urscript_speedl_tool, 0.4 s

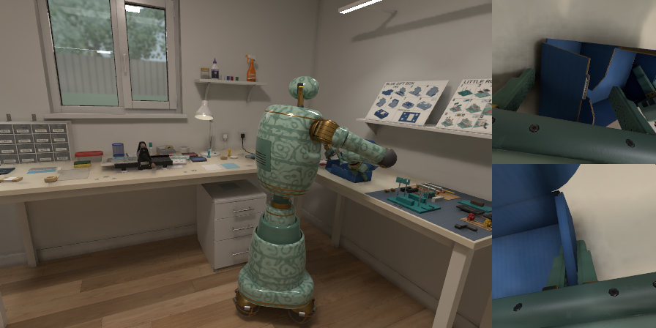R 756 475 1557, 62 75 25, 38 -1 -92, 9. L 662 454 1790, 33 78 -53, 22 -61 -76, 100. Base. Camera 501, 1 26 97, 100 -4 0

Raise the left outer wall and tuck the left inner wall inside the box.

speedl(in_tool([0.000, 0.000, 0.000, 0.00, 0.00, 0.00]), a=5) # right
rq_move(236) # right
speedl(in_tool([0.004, 0.079, -0.017, -0.19, 0.07, 0.06]), a=5) # left
rq_move(35) # left
set_base([0.000, 0.000, 0.000])
